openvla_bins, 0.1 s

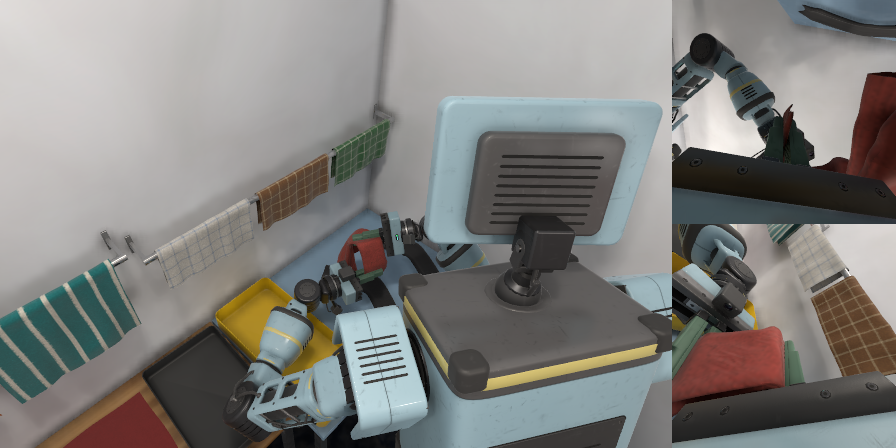R 58 43 1143, -98 17 8, -19 -89 -42, 5. L 114 130 1159, 91 -28 30, -41 -64 65, 4. Base. Camera 1099, 2 -72 -70

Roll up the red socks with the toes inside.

128 129 130 117 133 123 11 128 128 127 128 127 128 11 128 128 128
